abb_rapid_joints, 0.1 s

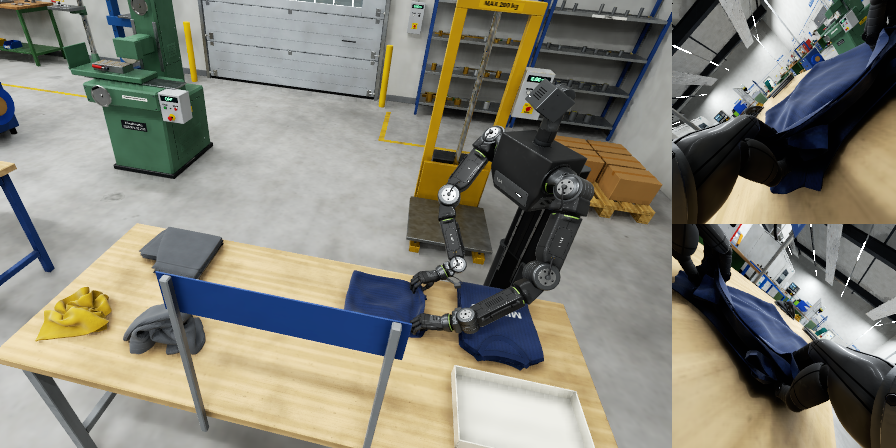R joints 47 -8 -121 56 -3 -75 126, 475 63 11, 38 -6 -92, 92 -12 38, 4, tips 15 39 100, 17 56 105, 3 56 104, -11 55 103, -24 54 92. L joints 23 27 -33 48 118 -27 -94, 570 239 12, 32 -21 -92, -76 52 -38, 2, tips 14 -40 100, 17 -54 105, 3 -55 105, -11 -52 102, -23 -52 92. Torso joints 907. Base. Camera 1229 1004 1155, -29 -76 -58, -95 31 7
T_ROB_R: MoveAbsJ [47.0,-7.7,-121.0,55.8,-3.2,-74.6,126.1], vmax, fine, tool0;
T_ROB_R: g_MoveTo 4.2;
T_ROB_R: Set_thumb [14.7,39.1,99.7];
T_ROB_R: Set_index [17.3,55.7,104.5];
T_ROB_R: Set_middle [3.2,56.2,103.9];
T_ROB_R: Set_ring [-10.8,55.1,102.7];
T_ROB_R: Set_little [-23.6,54.0,91.9];
T_ROB_L: MoveAbsJ [22.7,26.8,-32.8,47.9,117.9,-26.5,-93.9], vmax, fine, tool0;
T_ROB_L: g_MoveTo 1.9;
T_ROB_L: Set_thumb [13.9,-39.9,100.2];
T_ROB_L: Set_index [17.2,-53.9,104.8];
T_ROB_L: Set_middle [3.3,-54.9,104.6];
T_ROB_L: Set_ring [-11.1,-51.7,102.4];
T_ROB_L: Set_little [-23.1,-51.9,91.9];
Set_torso [907.5];
Set_base [0.0,0.0,0.0];

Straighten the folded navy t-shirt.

T_ROB_R: MoveAbsJ [46.5,-8.0,-120.9,54.7,-3.0,-73.7,126.0], vmax, fine, tool0;
T_ROB_R: g_MoveTo 0.0;
T_ROB_R: Set_thumb [14.7,45.4,96.8];
T_ROB_R: Set_index [17.1,44.9,101.4];
T_ROB_R: Set_middle [3.4,53.1,102.9];
T_ROB_R: Set_ring [-10.5,52.7,101.8];
T_ROB_R: Set_little [-23.4,54.9,91.9];
T_ROB_L: MoveAbsJ [23.1,26.3,-32.8,46.7,117.9,-26.8,-94.3], vmax, fine, tool0;
T_ROB_L: g_MoveTo 0.0;
T_ROB_L: Set_thumb [15.0,-47.4,96.9];
T_ROB_L: Set_index [16.7,-43.1,101.6];
T_ROB_L: Set_middle [3.3,-48.9,102.6];
T_ROB_L: Set_ring [-10.1,-49.7,102.4];
T_ROB_L: Set_little [-23.1,-50.9,91.9];
Set_base [0.0,0.1,0.0];
